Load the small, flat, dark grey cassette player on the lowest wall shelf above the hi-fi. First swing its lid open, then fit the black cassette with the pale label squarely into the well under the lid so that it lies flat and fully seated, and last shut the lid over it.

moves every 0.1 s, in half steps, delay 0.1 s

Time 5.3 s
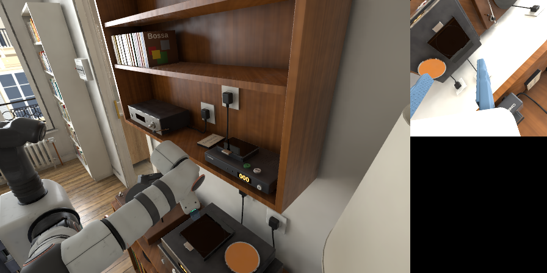C525 R474604386498580560461444573096e439574300

R507394542563524526500
R509390531563522526500
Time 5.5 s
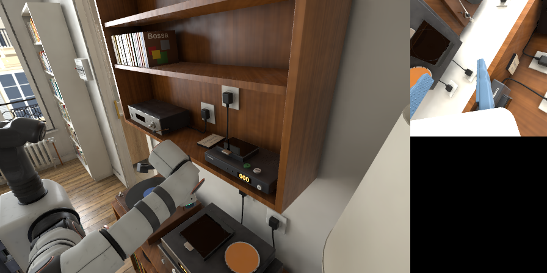C525 R475593391498564577473426561096e440578298

R512386521563522529500
R513384509561520532500
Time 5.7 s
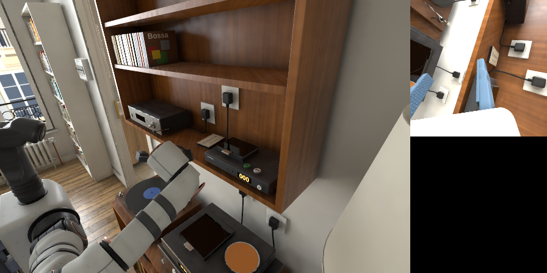C525 R476581394500545589486411544096e441582296

R515384496561516535500
R519386487561514535500
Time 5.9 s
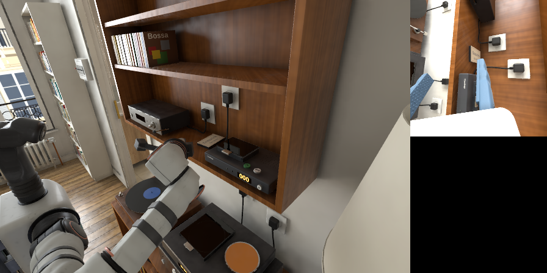C525 R478569394502524597500403524096e442586294

R522390477561512535500
R524392468560508536500
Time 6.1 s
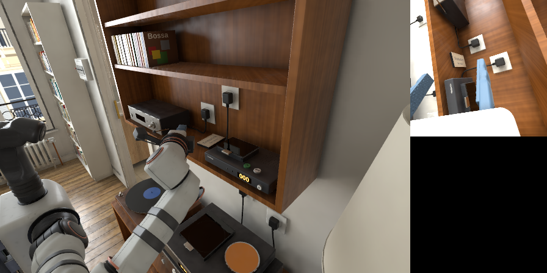C525 R480557392505502600514401501096e443591293

R526398457562504538500
R527404450561504539500
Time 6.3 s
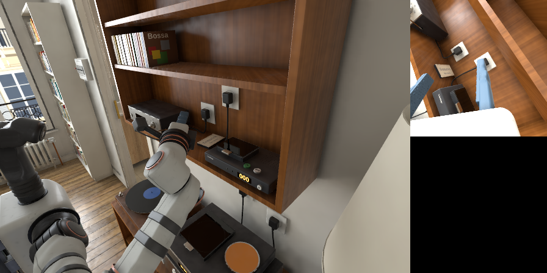C525 R483545388509481598528406480096e445596293

R531412444561502539500
R534422440559498538500
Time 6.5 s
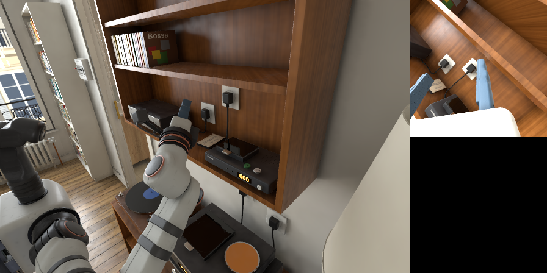C525 R486536382515462591541418460096e447602294

R535432439559496538500
R533440438561496539500
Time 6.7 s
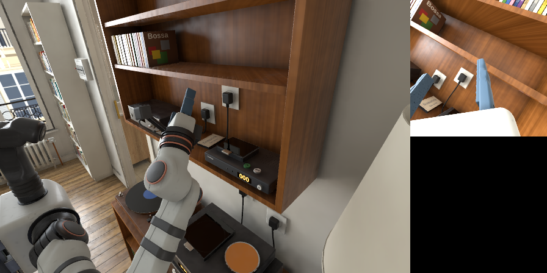C525 R490528375520446582552435444096e450607296

R534450440561494539500
R534460446559492538500
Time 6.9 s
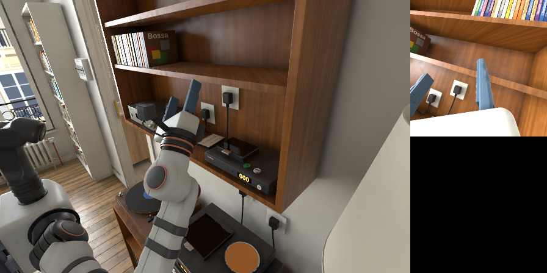C525 R494522368528433568561458433096e453612299

R532470456559492538500e546558590
R529480464558492540500e546552613
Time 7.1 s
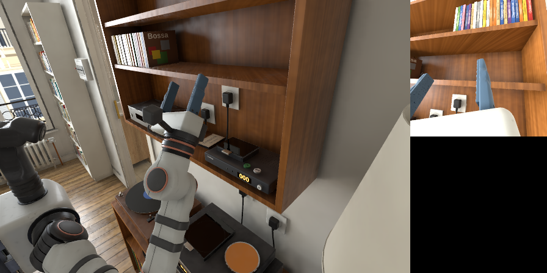C525 R498518362537424554568483429096e457617305

R527496480555492543500
R524506488554492544500
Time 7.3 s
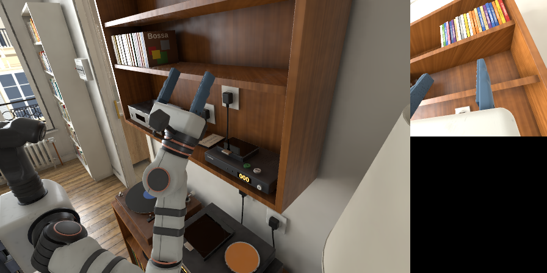C525 R501517358547421539571508430096e462623317

R520522500552492548500
R519538509547492551500
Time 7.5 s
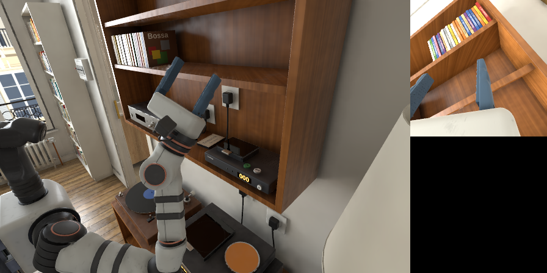C525 R504518357560424525570534437096e465626331

R517558520543492553500
R516576529539492558500
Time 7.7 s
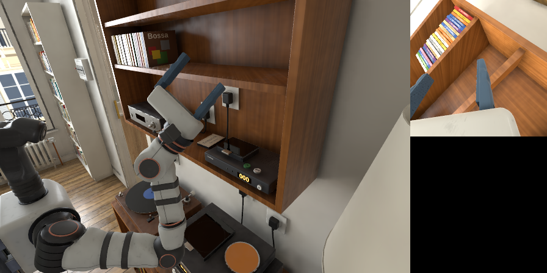C525 R507523359573434516563557447096e466627346

R515592541535490560500
R508602550532488561500
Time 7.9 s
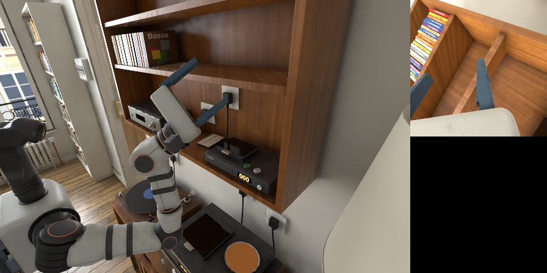C525 R509533362586450511550576458096e463627359

R500608554528488563500
R492610559524488562500
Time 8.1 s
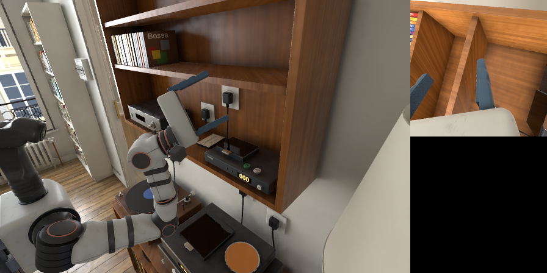C525 R510544368595469510533590470096e459627370

R481610560521488560500
R471608560518490557500
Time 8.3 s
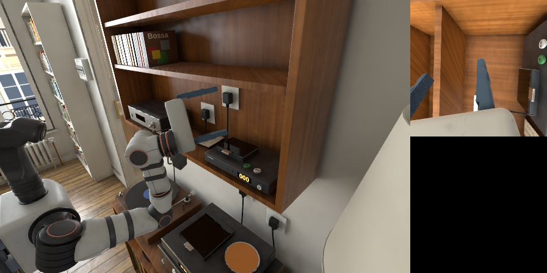C525 R509557375599490513512597480096e454627378

R462600556514492555500
R456590550513492549500
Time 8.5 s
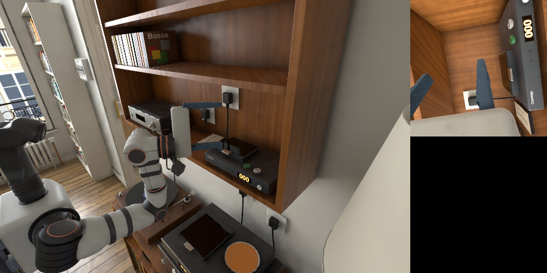C525 R505569381598510517492599486096e448628385

R460568538511494540500
R470546525504496528500
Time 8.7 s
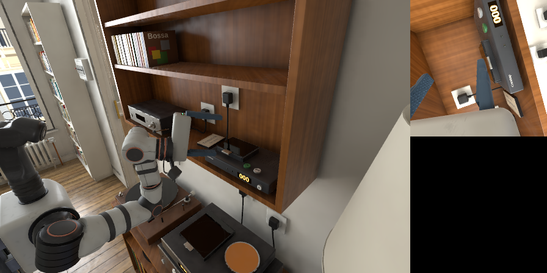C525 R501578386595526520476597491096e443628389

R482522514502498514500
hold
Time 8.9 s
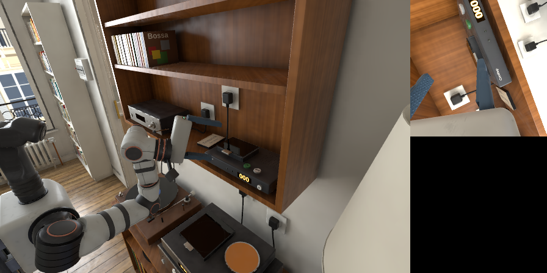C525 R498582388592533522468594492096e440628392

hold
hold
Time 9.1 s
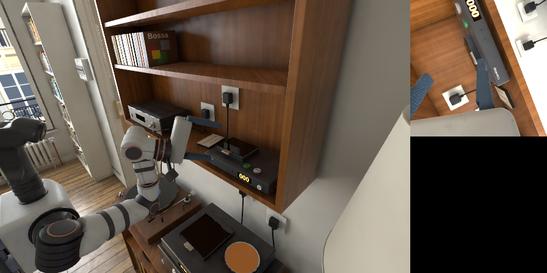C525 R498582389592534522467594492096e440628392

hold
hold
R494498501
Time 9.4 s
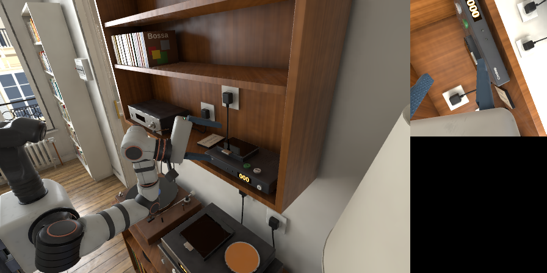C525 R498582389591534522467594492096e440627392

hold
hold
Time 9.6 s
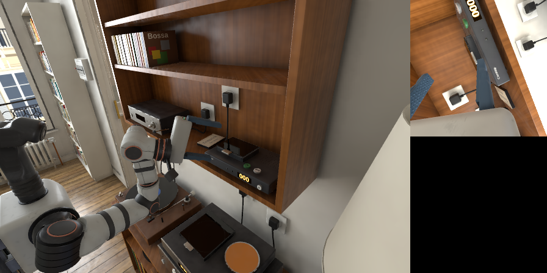C525 R498582389592534522467594492096e440627392

hold
R512504507
R528510516500498500500
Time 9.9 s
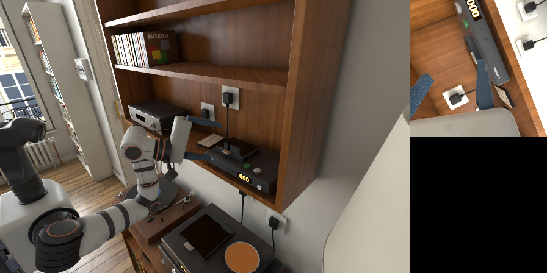C525 R498582389592534522467594492096e440627392

R534510518
R531506515500500500500
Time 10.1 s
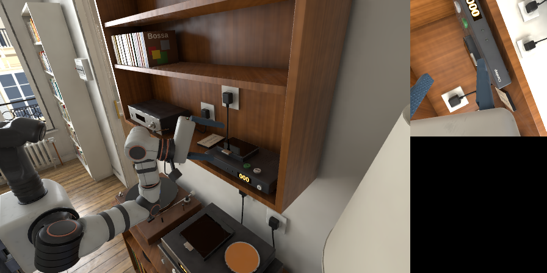C525 R501583390591534522467594492096e441629391

R525504513
R523500512500500500500
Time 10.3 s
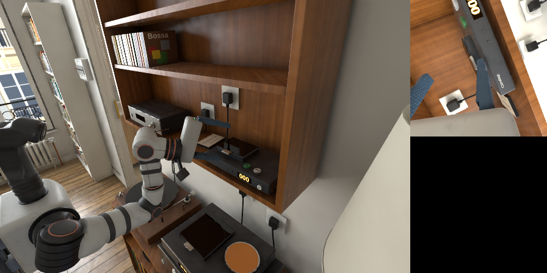C525 R506584392591535522466594492096e443630389

R520494510
R517486507501500498500
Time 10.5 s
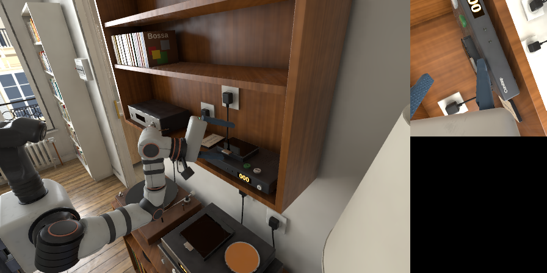C525 R508585393591535522466594492096e444630388

R511476508501500496500
R509464509501500496500
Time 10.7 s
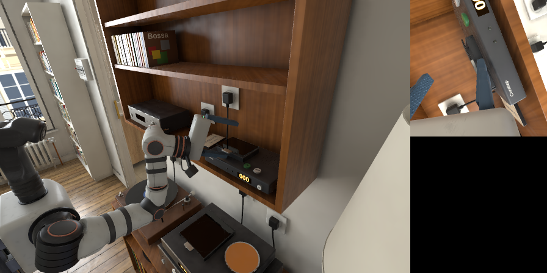C525 R511583394591535522466594492096e445629387

R512452514502500494500
R519446521501500491500
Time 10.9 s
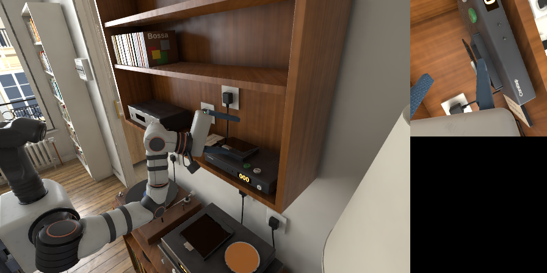C525 R512580395591534522467594492096e446626387

R528448530501500491500
R536454536503500490500
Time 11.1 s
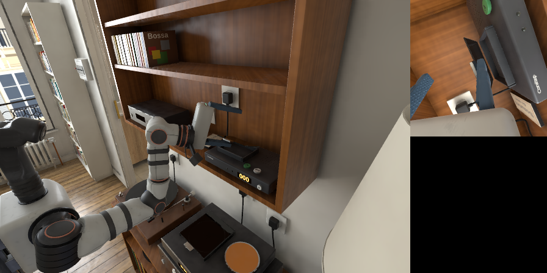C525 R515574397592531522470595493096e447621388

R539468538503500490500
R539480538503498490500
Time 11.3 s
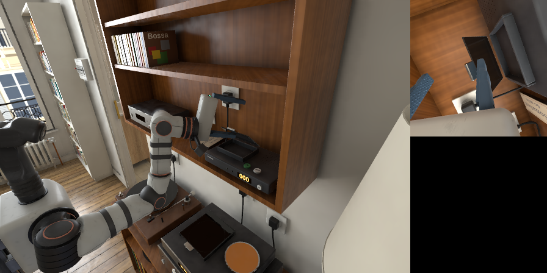C525 R519569401593528522472596493096e448617388

R531490532503498492500
R518496523502500494500
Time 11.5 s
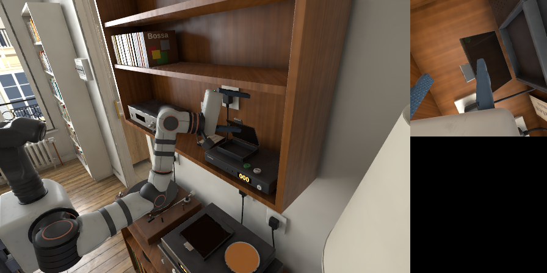C525 R524567405594525523475597494096e448615388

R506498512
R495500504501498498500
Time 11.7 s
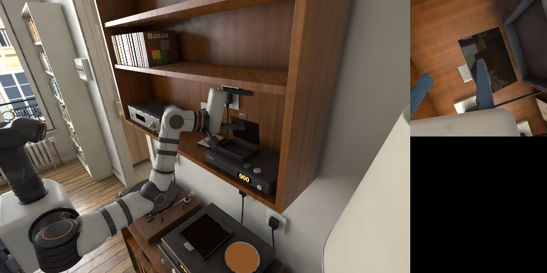C525 R526567408594524523477597494096e448614388

R474506501497494500500
R452516505492488501500
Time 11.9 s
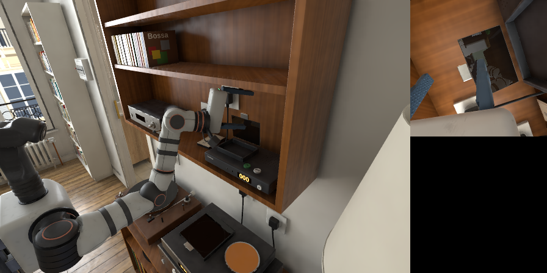C525 R526567408594523523478597495096e448615388

R435532524482474501500
R428542544467460501500
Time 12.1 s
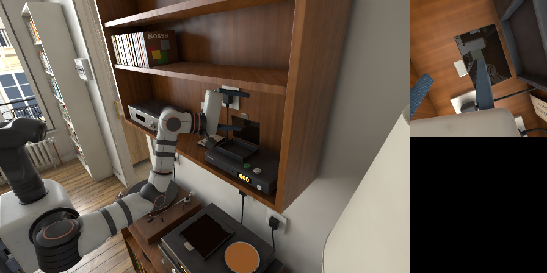C525 R522568408593524527478597491096e447617389

R433540551458456494500
R443532548452456485500
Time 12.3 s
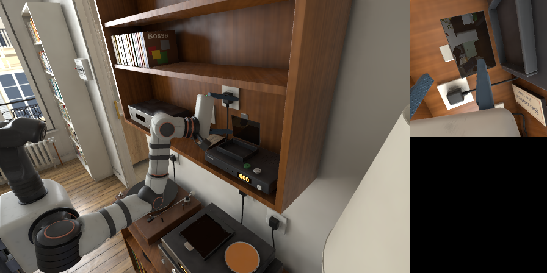C525 R514573413589528537480595477096e444621391

R455520539448462477500
R468510531447468471500
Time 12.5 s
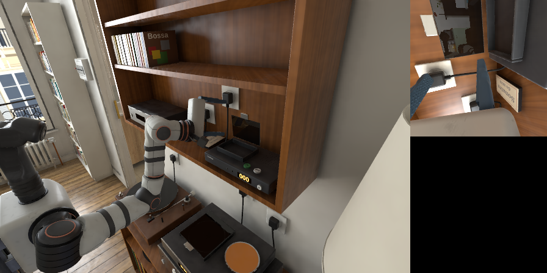C525 R508577418584530546491590458096e440623393

R478504526446470468500
R484502525445472470500
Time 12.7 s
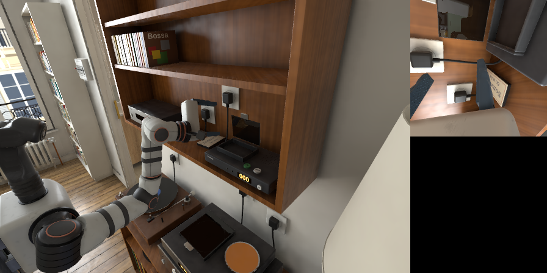C525 R505578422581530550507580440096e438624394

R487508525445468477500
R488514523446464486500
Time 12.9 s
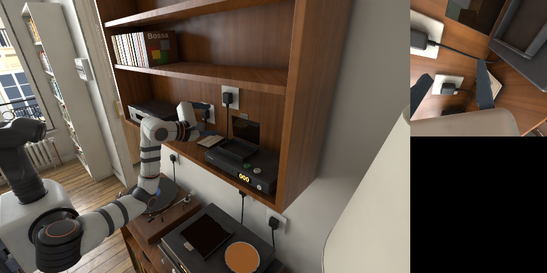C525 R504578424580531552523564426096e437624395

R488522516451462496500
R485524511458464507500
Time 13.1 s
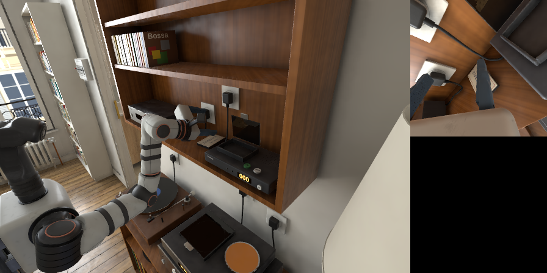C525 R503580427575538555537545419096e438622395

R483520503471472509500
R486514499484482508500
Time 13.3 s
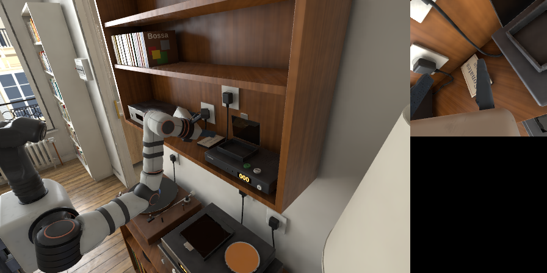C525 R501583428566548557548532418096e441619393

R488506499492490507500
hold
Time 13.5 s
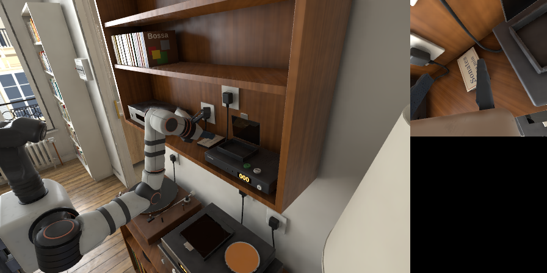C525 R500585428561554559553528420096e442617392

hold
R505512504
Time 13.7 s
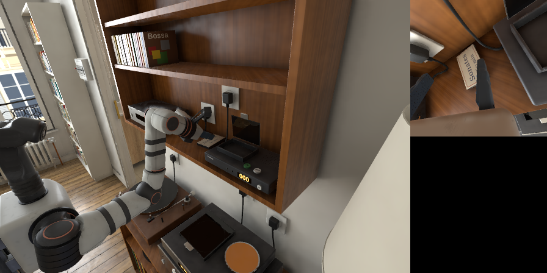C525 R500585428559556559554528420096e443617392

R512528507501502498500
R512532507
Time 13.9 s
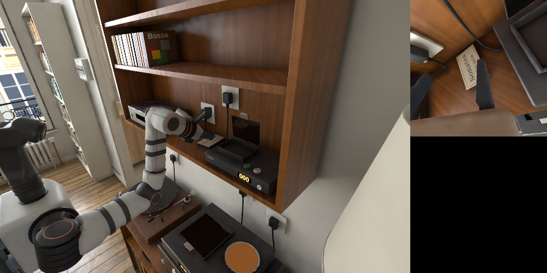C525 R500586428559556559554528420096e443618392

R508528506
R500524503
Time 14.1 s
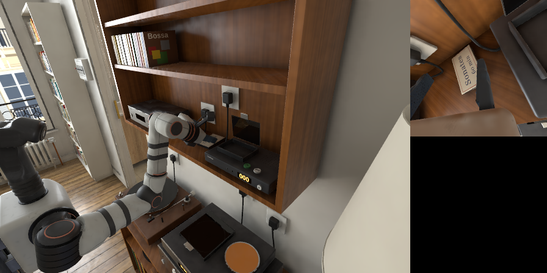C525 R502590429559555559553528420096e443621391

R493518502
R483508510
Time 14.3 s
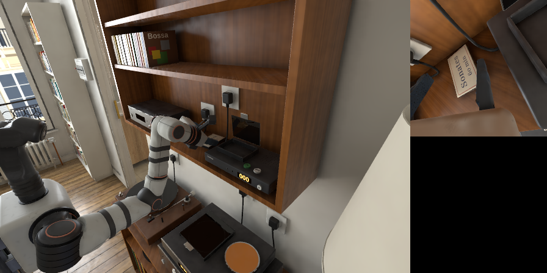C525 R503593430559555559553528420096e443623391

R471502519
R464498526
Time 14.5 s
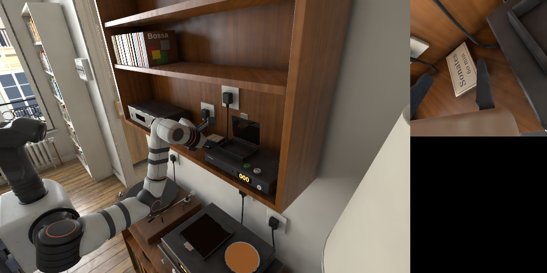C525 R502594430559555559553528420096e441625392

R461498526
R466498522
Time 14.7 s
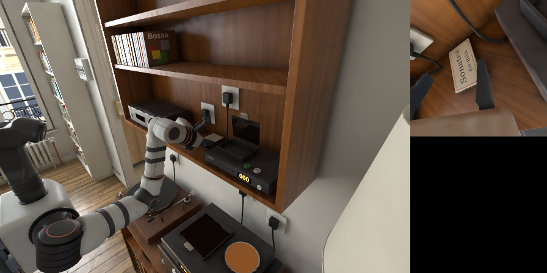C525 R498594433559555559553528420096e438624394

R477496518
R491484509496500499500
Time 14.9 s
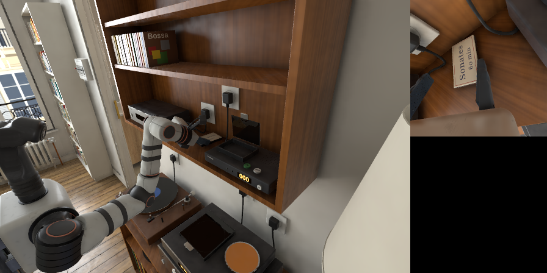C525 R495594436560555559553528420096e434624397

R503472500487500498493
R511474498472500497500
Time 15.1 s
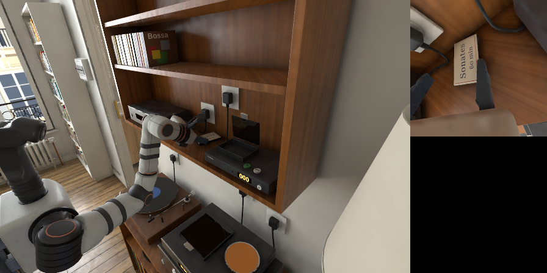C525 R494592437560556558553527420096e434622397

R516482502464500496491
R512488504466498495500
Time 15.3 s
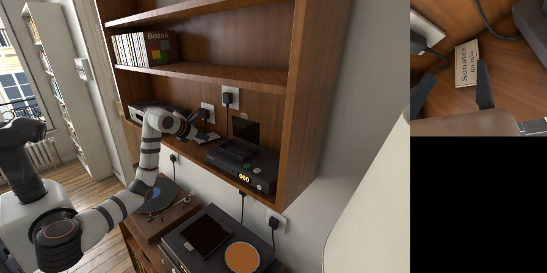C525 R496590437560561552553518417089e435617397

R508492503475498497500
R502494501487500498500
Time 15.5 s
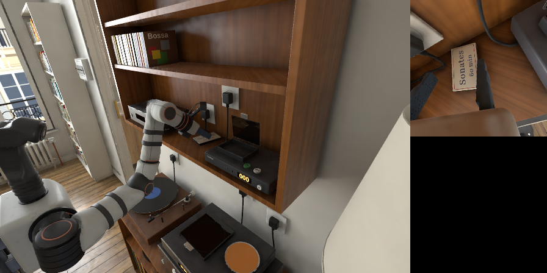C525 R497589437561566544554506416086e436611397

hold
hold
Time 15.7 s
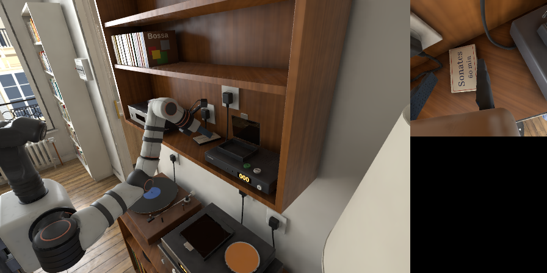C525 R498588438561568539554500416086e436608397

hold
R502516507500508500493
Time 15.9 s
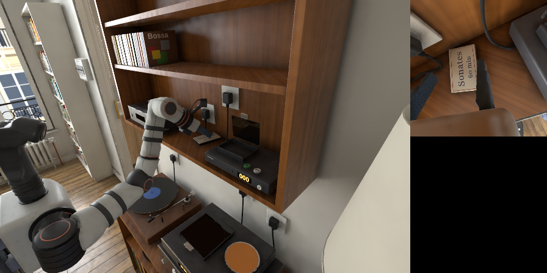C525 R498588437562568539554500416086e436608397

R505532514500514500500
R501532513500512500500
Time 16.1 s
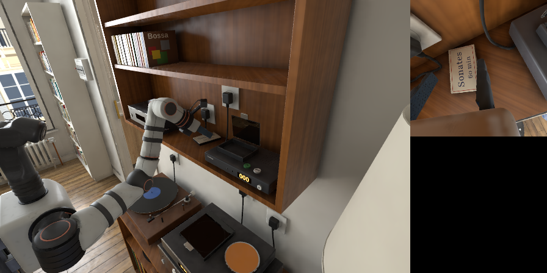C525 R499589438562568538552500414086e435609398

R497522508500506500475
R495512504
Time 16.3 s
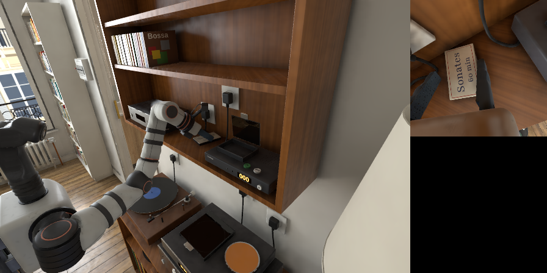C525 R499593440564568535547500412079e434611398

hold
R496502502
